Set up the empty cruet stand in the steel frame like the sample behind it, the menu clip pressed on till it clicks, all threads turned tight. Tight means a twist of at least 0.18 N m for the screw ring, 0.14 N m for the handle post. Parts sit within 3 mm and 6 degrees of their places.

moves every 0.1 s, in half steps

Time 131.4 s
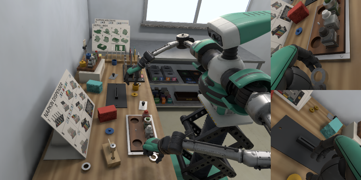C532 R503658522499600499400499492030t515524624i524569626m506569625r490540566l478539559e593596578 L532669378500600499566499425031t515479624i524432626m506432625r490459558l478460553e617596325

L500444516500424498500r500499498l500499498
L499450524500424500500
L498460531500422500500
L497466537500420500500r500499499l500499499
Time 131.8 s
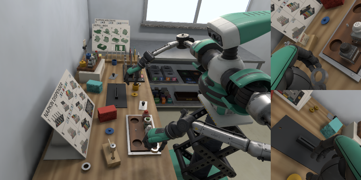C532 R503658522499600499400499492030t515524624i524569626m506569625r490540566l478539559e593596578 L532659383501600499595499470031t515479624i524432626m506432625r490458557l478459551e621595324

L496476545502422500500e432488503
L497484549502422500500e407484511
L495488549500422500500
L497494551498422498500
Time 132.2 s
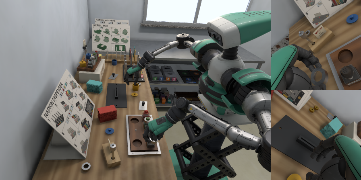C532 R503658522499600499400499492030t515524624i524569626m506569625r490540566l478539559e593596578 L532656392501600501598499518031t515479624i524432626m506432625r490458556l478458551e604592327

L497496551498422498500
L499500553498422498500
L499502555498422498500
L498502559500422498500e382498597
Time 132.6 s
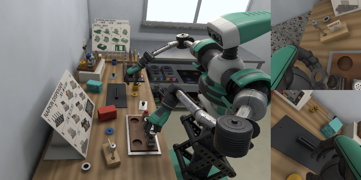C532 R503658522499600499400499492030t515524624i524569626m506569625r490540566l478539559e593596578 L531655402500600500574500567031t515479624i524432626m506432625r490458556l478458551e577593340

L498502563500422498500e395478605
L499502565499424496500e410466613
L499506567499430496500e428462611
L498508563500438498500e447464600
